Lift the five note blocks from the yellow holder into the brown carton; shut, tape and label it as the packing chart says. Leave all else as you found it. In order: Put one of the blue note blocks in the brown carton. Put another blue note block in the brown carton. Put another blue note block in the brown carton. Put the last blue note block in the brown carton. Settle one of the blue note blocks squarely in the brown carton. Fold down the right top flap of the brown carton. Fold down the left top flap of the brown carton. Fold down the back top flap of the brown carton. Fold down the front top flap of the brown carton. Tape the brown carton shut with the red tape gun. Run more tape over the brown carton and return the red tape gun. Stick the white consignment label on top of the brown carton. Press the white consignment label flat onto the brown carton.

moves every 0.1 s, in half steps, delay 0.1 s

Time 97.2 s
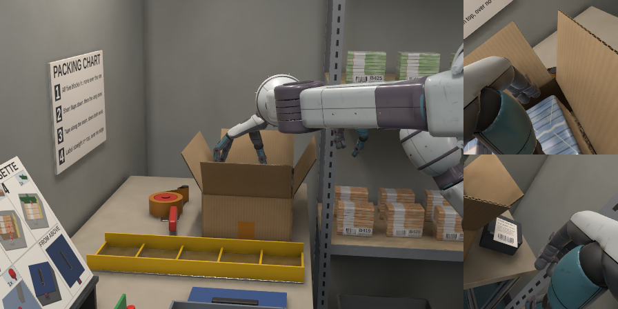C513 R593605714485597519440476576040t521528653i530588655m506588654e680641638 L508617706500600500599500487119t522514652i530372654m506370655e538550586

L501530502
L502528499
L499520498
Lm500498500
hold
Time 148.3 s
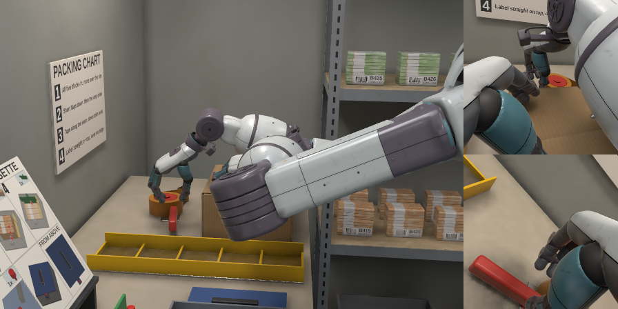C513 R454633671499598518400500494040t521528653i530588655m505588655e591603666 L508615648501573568599510488119t519519648i530370653m505370654e506576496

R501506502 Lm497498500
Lt498500499
R498506501
R497506502
hold
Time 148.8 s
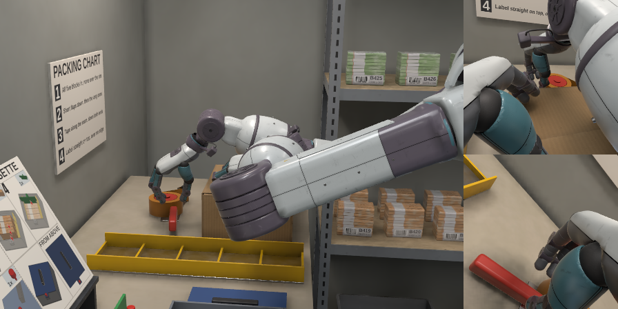C513 R455633672498598518400499494040t521528653i530588655m505588655e592604666 L508615648501573568599510488119t520518648i530370653m505369654e506576496

Lt498501500
hold
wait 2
Re503484520
Re507470535 Lm498499500
Re507462542
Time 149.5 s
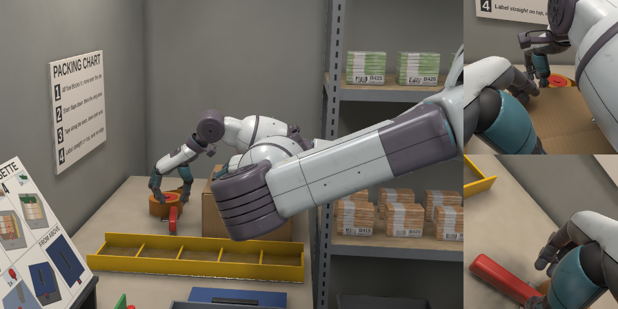C513 R454634671498598518400499494040t521528653i530588655m505588655e592603667 L508615648501573568599510488119t520519648i530370653m506369654e506576496

R500502503e506464538
Re504476525 Lt499500500
Lm497499500
hold
hold
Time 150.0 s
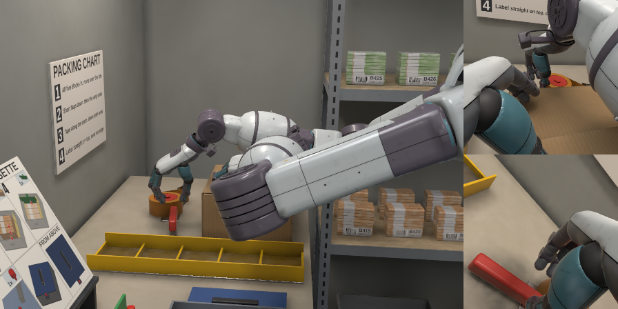C513 R454633672498598518400500494040t521528653i530588655m505588655e593596675 L508615648501573568599510488119t520519648i530370653m506369654e506576496

R498524501499498498500 L512514499
R497544502 L526512498
R497552502 L536512498e503510508
R497542502 L536510498m497506501
R498536501 L526510498m497508502
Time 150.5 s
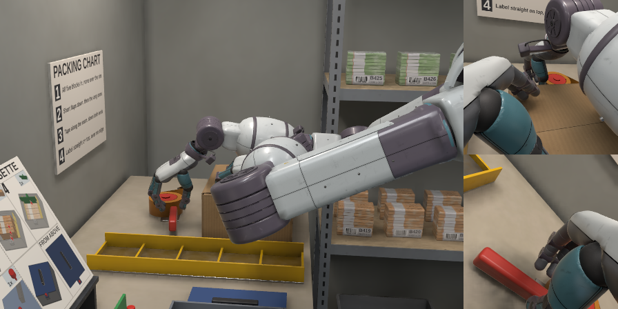C513 R454639672499599517400501493040t521528653i530588655m505588655e593598673 L511615647501573568599510488119t521518649i530370653m506363653e506577497

R503538500 Lt497500498m498509502
R501524502 Lt496499499m498509502
R498510501 Lm499509501
Lt495498500
R500502500t501501500i500498500m500498500 Lt495497501m499508501
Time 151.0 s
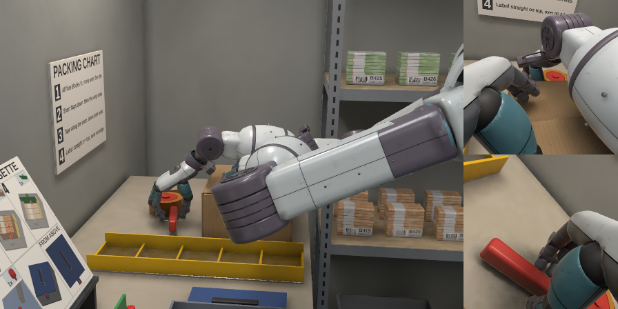C513 R454647672499598517400500493040t521528653i530588655m505588655e594600672 L515615647501573568599509488119t523518649i530370653m505368654e506577497

Rt501504500i500495500m500495500 Lt495496501
Ri500495500m500495500 Lt495496501
Rt500504500i500495500m500494500 Lt494495501m499505501
Rt500503500i500495500m500494500 L501516504t494494502
Rt500503500i500495500m500494500 Lt495492502m500505501
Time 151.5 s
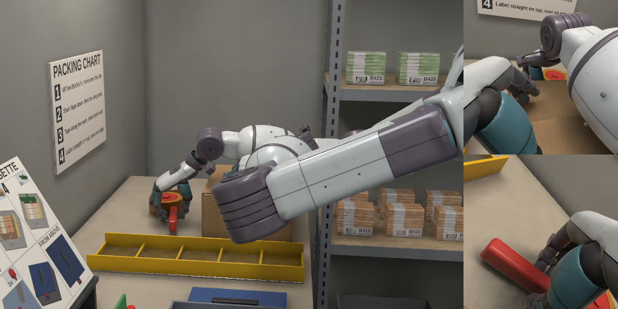C513 R454647672499598517400500493032t522531653i530583655m506583655e594600671 L515615647502573568599508488119t523516650i530370653m505371654e506577497

Rt500503500i500495500m500494500 Lt495490503m500504501
Rt500504500i500495500m500494500 Lt496488503
Rt500504500i500495500m500494500 Lt496488503
Rt500499500i500495500m500499499 Lt496487503m499503501
Rt500502500i500498500m500497499 Lt496488502
